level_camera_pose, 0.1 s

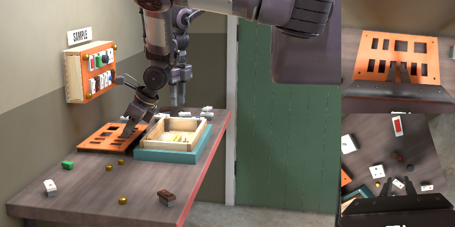R 15 370 1424, 0 100 0, 62 0 78, 33. L -143 410 1194, -48 87 13, 25 0 97, 11. Base. Camera 432, -1 28 96, 100 3 0
R504593606500600500562500578033 L464603548452587513525500597011 B500500500

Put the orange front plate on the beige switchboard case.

L464601549452587512525500597009
